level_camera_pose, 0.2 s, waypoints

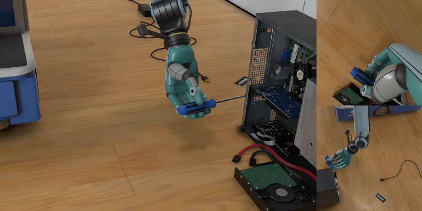R 100 480 897, 45 23 -86, -18 97 16, 18, tips 18 38 148, 25 75 149, 4 74 149, -15 72 145, -33 70 130. Camera 573, 1 47 88, 100 -3 0
R525620474545523414482597516018t500500500i500500500m500500500r500500500l500500500

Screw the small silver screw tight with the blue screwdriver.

R525620473546523414482597516003t500516495i499491497m501495498r500499499
